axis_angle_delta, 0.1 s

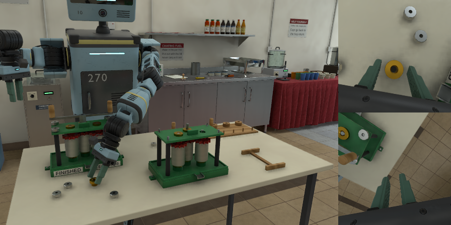R 349 -392 318, 0 0 -100, 70 -71 0, 20. L 531 -154 31, 14 -48 -87, -96 -28 0, 52. Base. Camera 1473 -272 540, -88 39 -27, 40 91 1

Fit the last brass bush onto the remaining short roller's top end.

right position: 0.0 0.0 0.0
left position: 0.0 0.1 0.0; gripper: 1.2
base: 0.0 0.0 0.0
